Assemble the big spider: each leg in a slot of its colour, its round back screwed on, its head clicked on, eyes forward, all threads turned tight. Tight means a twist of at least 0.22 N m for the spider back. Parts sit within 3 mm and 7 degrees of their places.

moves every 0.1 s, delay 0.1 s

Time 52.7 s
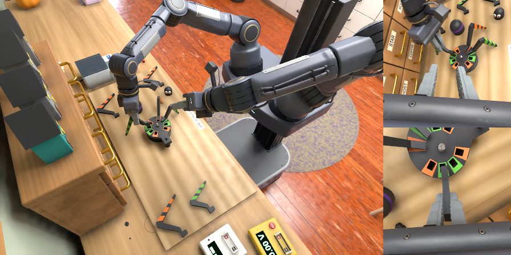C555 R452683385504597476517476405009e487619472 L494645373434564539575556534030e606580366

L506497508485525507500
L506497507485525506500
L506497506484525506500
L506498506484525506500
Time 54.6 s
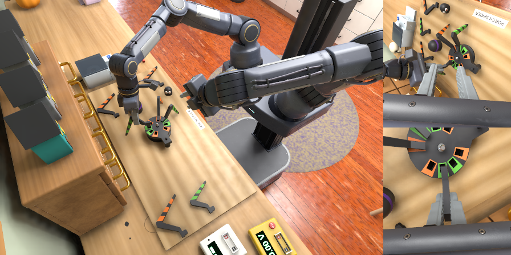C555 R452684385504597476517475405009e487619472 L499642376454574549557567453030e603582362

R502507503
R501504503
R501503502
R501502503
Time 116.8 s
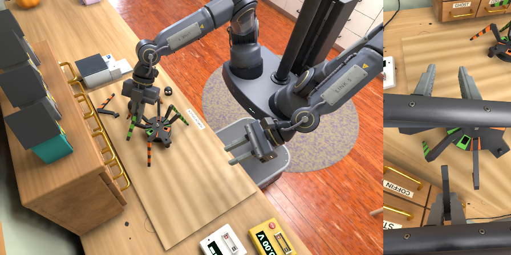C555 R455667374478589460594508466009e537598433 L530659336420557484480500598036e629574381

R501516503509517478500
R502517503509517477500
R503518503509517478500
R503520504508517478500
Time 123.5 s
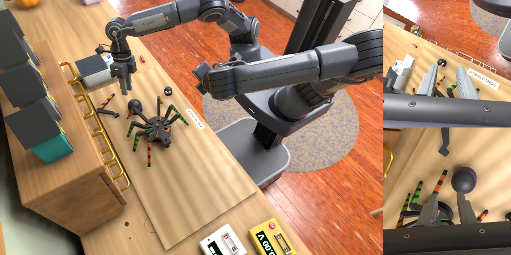C555 R437674416495595469505532595030e516599445 L512642403487567573562563453030e597583362

R478513512501474515500 L500501503
R478513512501475515500 L501501502500500500500
R477514512500474516500
R477514512500475516500
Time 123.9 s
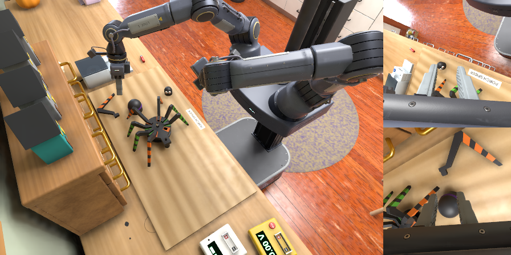C555 R428679420488594467469528591030e511601449 L512643404488567573561563452030e596583362

R478513512500475515500
R479513511500475515500
R479513511500474516500
R478513511501474516500
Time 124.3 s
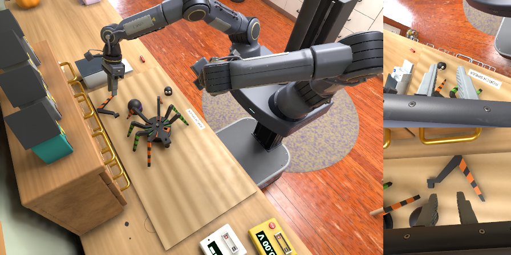C555 R418685424480590460429514569030e503604455 L512643403488567573561563452030e596583362

R481511510501478514500
R485510509500481511500
R491506507500487507500
R496503505500494504500
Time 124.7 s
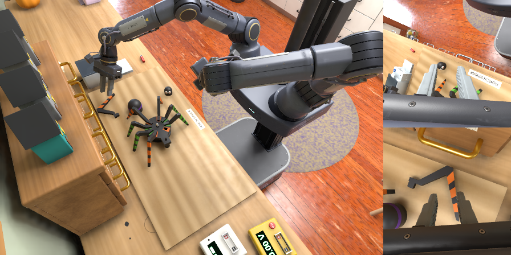C555 R411689427477587456413502549030e498607461 L512643403488567573561563452030e596583362

R500501502
hold
hold
hold
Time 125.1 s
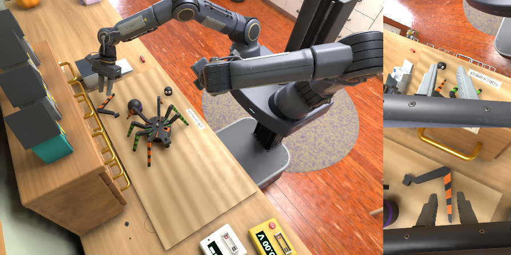C555 R411689428476586455411500546030e498607461 L512643404488567573561563452030e596583362

hold
R501501502
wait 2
R500510500
R498518497
R497524496500500499500
R497523496
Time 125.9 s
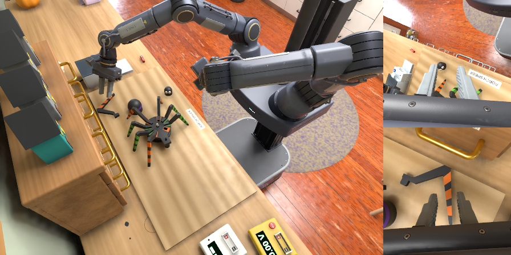C555 R410694426477586455411500546030e495611460 L512643404488567573561563452030e596583362

R498519498500501500500
R500512499
R501507500
hold
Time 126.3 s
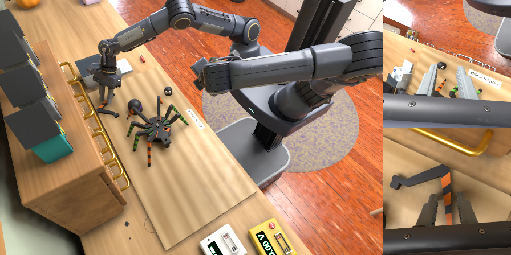C555 R409700425477587456412500547030e494615459 L512643403488567573561563452030e596583362

hold
hold
hold
R501500502500500500470
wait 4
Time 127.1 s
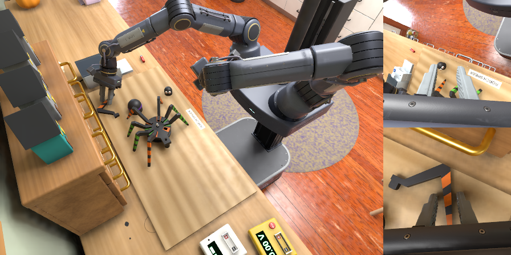C555 R409701425477587456412500547026e494615459 L512643403488567573561563452030e596583362

hold
R501501502
hold
R501499502
R501489502 L501500501
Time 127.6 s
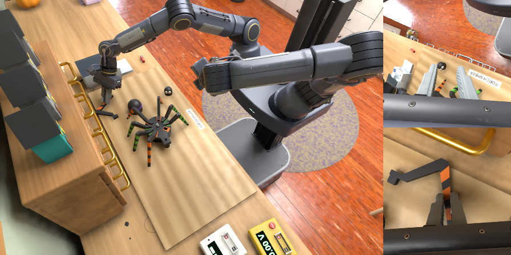C555 R409700425477587456412500547010e494615459 L512643403488567573561563452030e596583362

R503478501499498500500 L501499501
R512470498496492501500
R523469494492485501500 L501500502500501500500
R533474491489480502500
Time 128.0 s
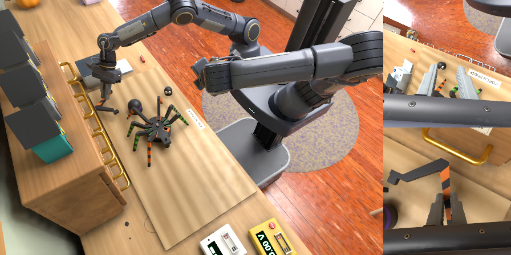C555 R415688422483583446406502533010e497607462 L512642403488567573561563452030e597583362

R537482490488477502500
R539485489487476502500
R539485490487475502500
R540484490486475502500
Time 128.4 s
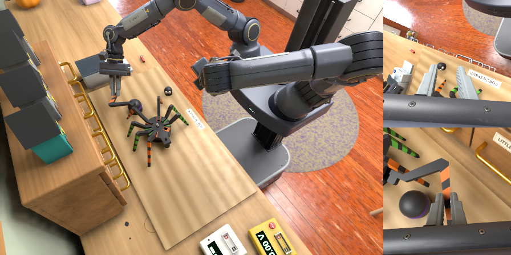C555 R429682418499573431400501503010e499601471 L512642403488567573561563452030e596584362

R540484490486475502500
R541484490487475502500
R540484492487475502500
R540485492487475501500
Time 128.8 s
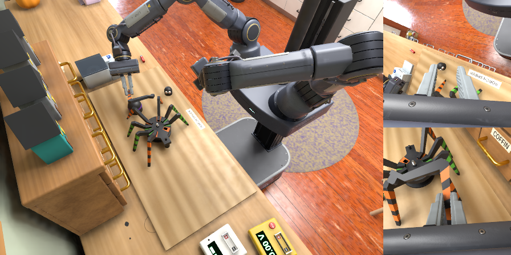C555 R448674413526557422407494464010e499599476 L512642403488567573561563452030e596584362

R540485493487475501500
R540485493487475502500
R540484493487475502500
R539485494487476502500
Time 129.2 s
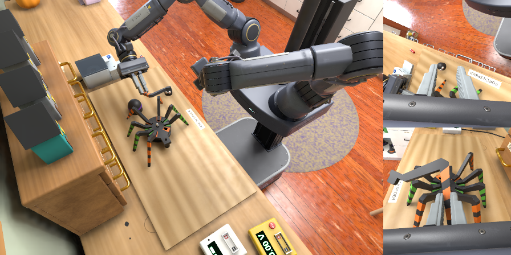C555 R464667409552544427426482436010e498600476 L512642403488567573561563452030e596584362

R539485495487476502500
R540486495487476502500
R540485495487475502500e499509480
R539486496488475502500
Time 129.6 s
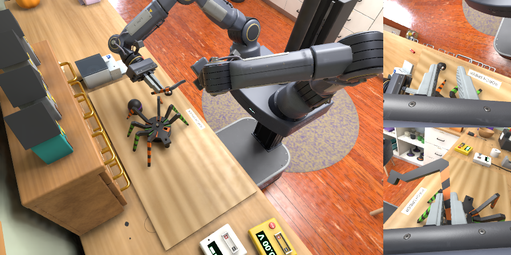C555 R479661406572535440449468420010e498600473 L512642403488567573561563452030e596584362

R538486496488476502500e497510484
R538486497487476502500e495511489
R537486498487476502500e495511489
R530489498489480502500e494512489
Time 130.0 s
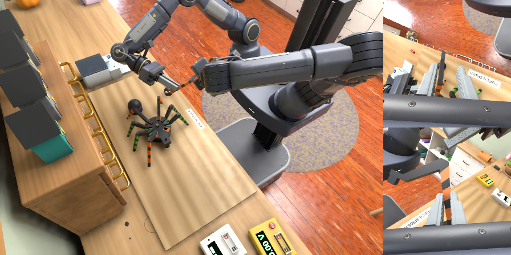C555 R494655404588529463480451415010e498601471 L512642403488567573561563452030e596584362

R523492499492485501500
R512496501496492501500
hold
R501500502
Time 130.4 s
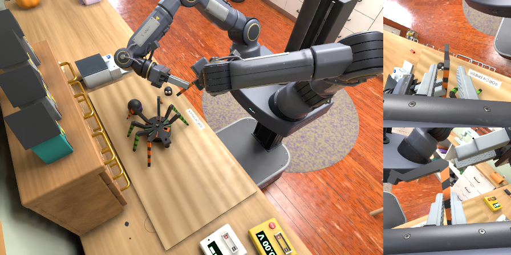C555 R500653403592528474493445417010e498601470 L512642403488567573561563452030e596584362

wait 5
L501501502
hold
hold
hold
L500505508500499501500
L499510514
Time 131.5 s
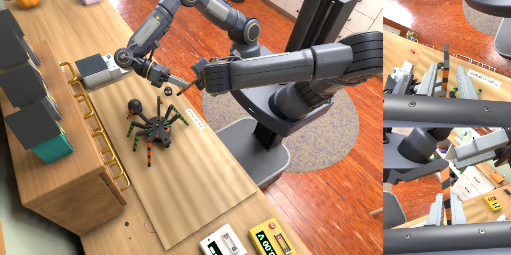C555 R500653403592528473493445417010e499601470 L512642403488567573561563452030e597583362

L498515520500498500500
L496517522500498500500
L497516519
L498512515
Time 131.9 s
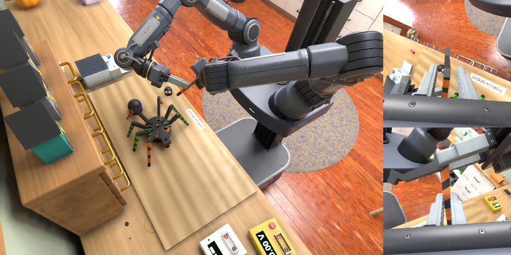C555 R500653403592528473493445417010e499601470 L511649412486567573562564454030e594584362

L499507508
hold
hold
hold
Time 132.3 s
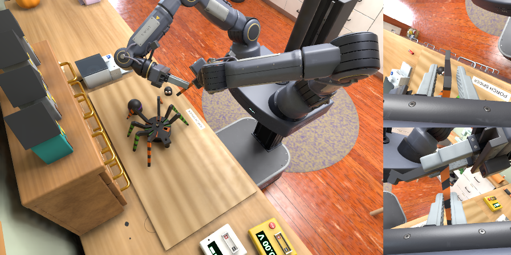C555 R500653403592528473493445417010e499601470 L511651413486567573562564454030e593584362

L501500502500499500470
hold
hold
L500501502
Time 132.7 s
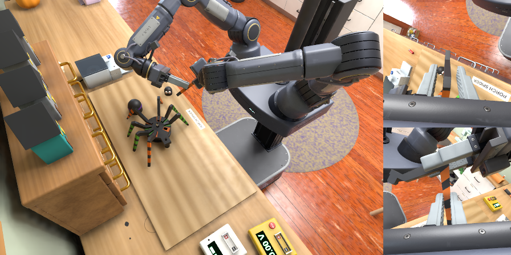C555 R500653403592528473493445417010e499601470 L511651413485567573562564454019e593584363

hold
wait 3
R501500502499500500530
hold
hold
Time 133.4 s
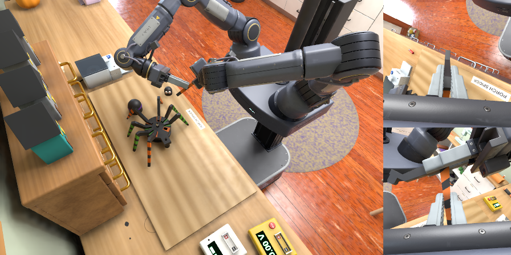C555 R500653403592528473493444417010e499601470 L511651413485567573562564454009e593584363

hold
hold
hold
hold
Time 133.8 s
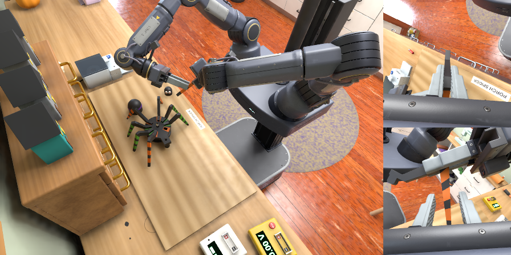C555 R500653403592528473493444417040e499601470 L511651413485567573562564454009e593584362

hold
R496498504
R487493508
R477493511503503501500 L498502500501498498500
R470499512509509504500 L496504497502493496500
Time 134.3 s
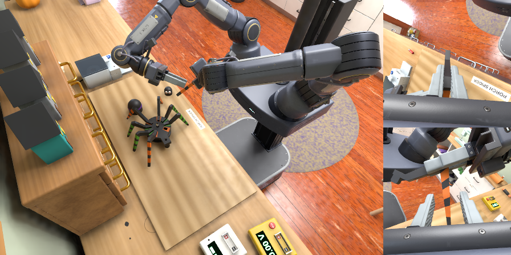C555 R495650405592529472492446416040e497602471 L510651413485567573563563455009e593584362

R469507509514515507500 L493506492505486492500
R473514505517519509500 L490508489507480489500
R476519503518520510500 L488511486508477487500e495504497
R476520503518520510500 L488512485508476487500e495503498
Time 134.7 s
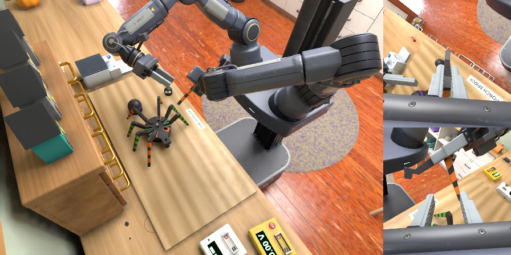C555 R483655407579547460475464410040e499599474 L506654408476563574581556479009e593584362

R476520504518519510500 L488511486508477488500
R476520505518520510500 L488511485508477488500
R476520505518520511500 L488511485508477487500
R476519505518520510500 L488511485508477487500
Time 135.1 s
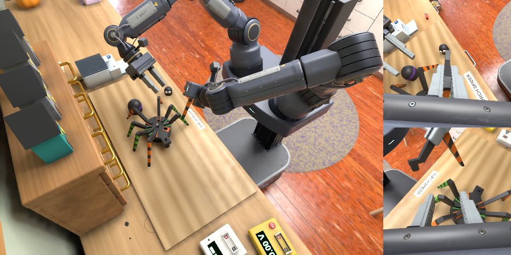C555 R471664409555570456451485414040e504594473 L500659400461560570591537519009e593585362

R476519505518519510500 L488511485508477487500
R475520506519520510500e511503469 L488512484508476487500
R476519507518520510500e514505461 L488512484508477487500
R476518507518519510500e513508460 L489512484508477487500
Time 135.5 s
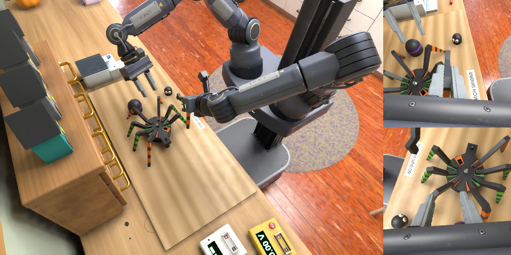C555 R462671410535586463431497428040e509593465 L496663393451560563585518549009e592585362

R476518507518519510500e511513459 L489511485508477487500
R476518508518520511500e512518454 L488511485508476487500
R477518509518519511500e510524454 L489512484507477487500
R477517509518519510500e507530455 L489512483508477487500
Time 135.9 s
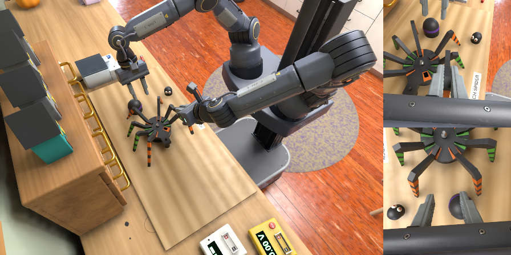C555 R450679413511598483412502453040e515596450 L490669385442564551562494578009e589584364

R478516509517518509500e503534459 L489514483508477487500
R483513507514515508500 L490517484508477487500
R489509505509510505500 L492519488506481490500
L496521494503489495500
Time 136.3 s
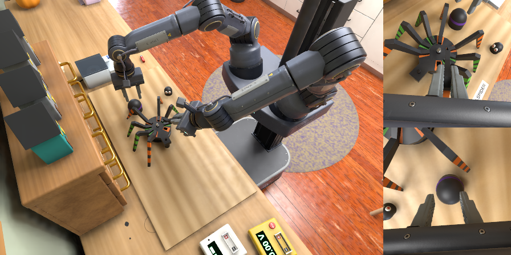C555 R443684415501600499404501471040e517604439 L486676378440569540535477591009e584585367

R499501503501501501500 L499518499
hold
hold
hold
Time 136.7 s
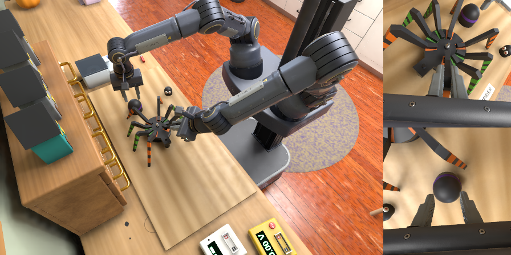C555 R443684415500600500404500471040e518605438 L486679378439569540533476591009e582587365

hold
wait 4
L501502502500499499500
L502504502501498499500
L502505502
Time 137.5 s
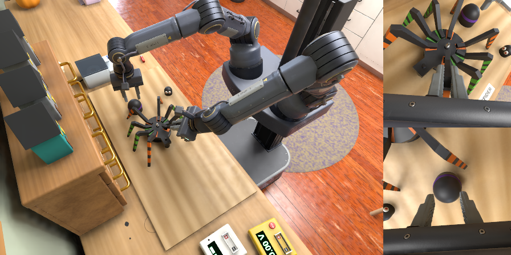C555 R443684415500600500404500471040e518605438 L486680378440569540532476592009e582587365

L501504501
L501503502
L501503502
hold
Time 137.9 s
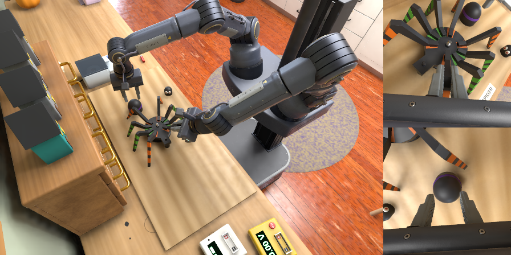C555 R443684415500600500404500471040e518605438 L487681378439569539532475592009e582587364

L500502501
hold
L500502501
L500502501498500500500
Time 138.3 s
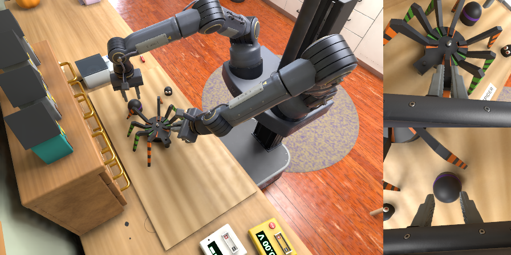C555 R443684415500600500404500471040e518605438 L487682378439569540532475592009e581588364

L500501502495500501500
L501501504492500503500
L502502505490500504500
L502503506489500504500
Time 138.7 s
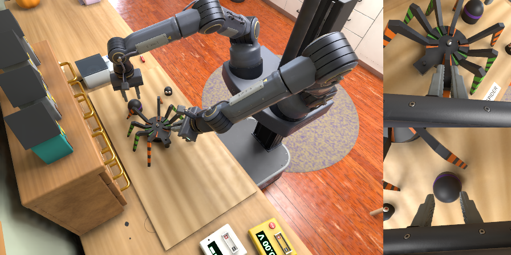C555 R443684415500600500404500471040e518605438 L487682379437570533533485593009e583587365

L502504506489500503500
L501504505491500503500
L501504504494500502500
L501504503497500501500
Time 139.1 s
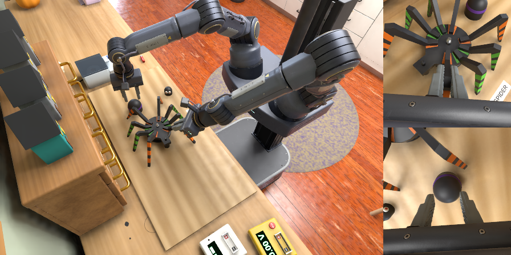C555 R443684415500600500404500471040e517605438 L487684380434571523533500594009e583586365

L501504503
hold
hold
R501501502500500500540 L500503502500500499521
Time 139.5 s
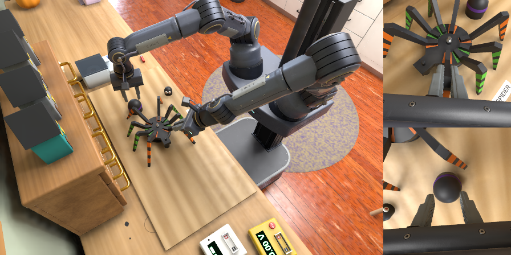C555 R443684415500600500404500471040e517605438 L487684380433571523533500594009e583587364

R501501502500500500540
R501500502500500500540
R501500502499500500540
R501500502499500500527
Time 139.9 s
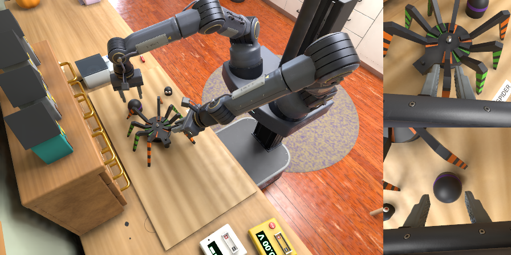C555 R443684415501600499404500471077e518605438 L487685380434571523533500594030e583587365

hold
R501502502 L502498502
R500510504 L505491501
R500520505 L509483499
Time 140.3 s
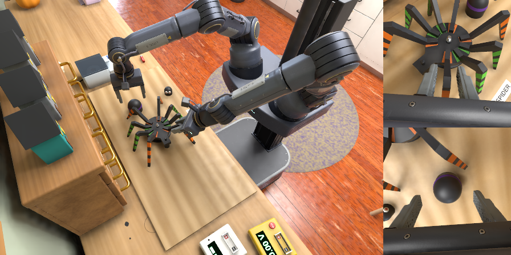C555 R443685416501600499404500471082e517605438 L488683380434571523533500595030e584585366

R500526504500500501500 L511479498
R501528503 L511480498
R501526502 L507487499
R500522502500500500500
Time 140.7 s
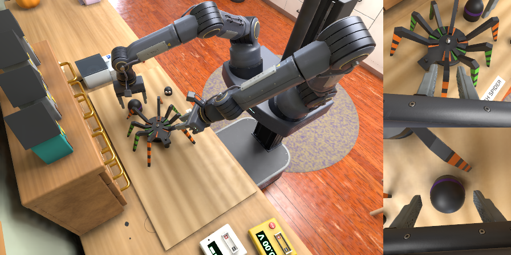C555 R443696416500600499404500471082e516609436 L492675379434571523533500595030e591580371

R500513502
hold
hold
hold
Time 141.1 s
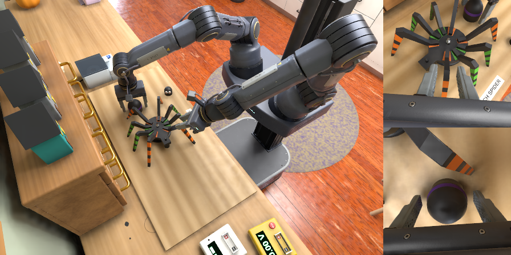C555 R443699416500600500404500471082e515610436 L492675379434571523533500594030e590580371

R501501502
hold
R501501502500500500460
R501500501500500500460
R501500501500500500460
hold
R500501502500500500460
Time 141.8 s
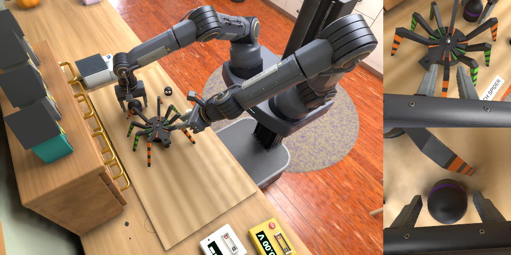C555 R443699416500600500404500471067e515611436 L492675379434571523533500594030e590580371

R500501502500500500460
R501501503500500500490
R501501503500500500490
R501495502500500500490 L503497500
R501484502 L507492496
